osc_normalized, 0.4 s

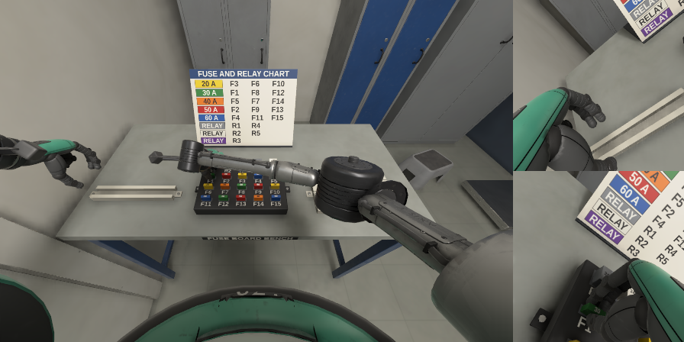R 485 163 59, 0 0 -100, 100 -3 0, 6, tips 14 35 124, 23 55 126, 4 56 125, -10 43 56, -22 42 51. L 385 447 184, 0 0 -100, -100 1 0, 47, tips 15 -15 124, 24 -78 126, 7 -78 125, -10 -40 66, -22 -39 60. Base. Head 0 49. Camera 90 0 554, 64 0 -77, 0 -100 0

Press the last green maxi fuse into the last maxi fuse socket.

[-0.013, -0.058, 0.133, 0.000, 0.000, 0.000, 0.79, -0.003, -0.030, -0.003, 0.002, 0.039, -0.004, -0.003, 0.039, -0.001, 0.000, 0.000, 0.000, 0.000, 0.000, 0.000, 0.000, 0.000, 0.000, 0.000, 0.000, 0.000, 0.01, 0.000, 0.000, 0.000, 0.000, 0.000, 0.000, 0.000, 0.000, 0.000, 0.000, 0.000, 0.000, 0.000, 0.000, 0.000, 0.000, 0.000, 0.000, 0.000, 0.000]
